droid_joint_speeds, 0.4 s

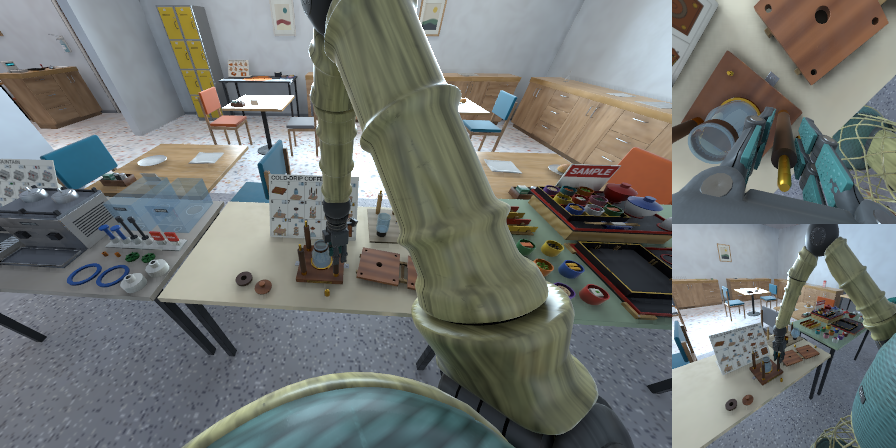R joints 137 -1 -9 120 19 -18 73, 618 -294 138, -1 -1 -100, -99 13 0, 34. Torso joints 636. Base. Head -27 41. Camera 126 -39 772, 67 -34 -66, -45 -89 0

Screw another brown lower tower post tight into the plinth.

[0.03, 0.23, 0.16, 0.00, -0.92, 0.03, -1.18, 0.70, 0.000, 0.000, 0.000, 0.002, 0.00, 0.00]
